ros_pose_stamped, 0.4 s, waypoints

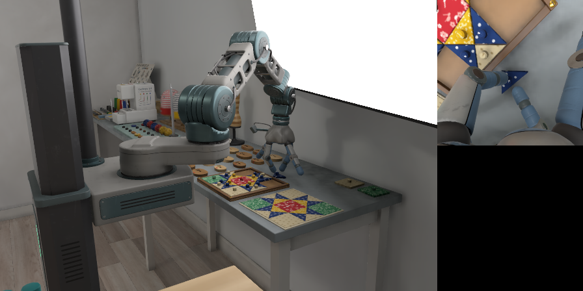R 589 127 36, -7 0 -100, 100 0 -7, 17, tips 0 -18 158, 124 0 138, 0 18 158, -124 0 138. Base. Camera -245 -963 465, 46 85 -24, 87 -48 -3
pose: {position: {x: 0.5890, y: 0.1266, z: 0.0357}, orientation: {x: -0.708, y: -0.706, z: 0.026, w: 0.025}}
gripper: {position: 0.0166}
thumb: {thumb_x: 0.0000, thumb_y: -0.0180, thumb_z: 0.1578}
index: {index_x: 0.1238, index_y: 0.0000, index_z: 0.1383}
middle: {middle_x: 0.0000, middle_y: 0.0176, middle_z: 0.1576}
ring: {ring_x: -0.1238, ring_y: 0.0000, ring_z: 0.1384}
base: {forward: 0.0000, left: 0.0000, turn_left: 0.000}

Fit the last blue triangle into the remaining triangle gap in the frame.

pose: {position: {x: 0.5889, y: 0.1259, z: 0.0241}, orientation: {x: -0.708, y: -0.705, z: 0.025, w: 0.024}}
gripper: {position: 0.0171}
thumb: {thumb_x: 0.0000, thumb_y: -0.0187, thumb_z: 0.1576}
index: {index_x: 0.1233, index_y: 0.0000, index_z: 0.1384}
middle: {middle_x: 0.0000, middle_y: 0.0178, middle_z: 0.1577}
ring: {ring_x: -0.1232, ring_y: 0.0000, ring_z: 0.1389}
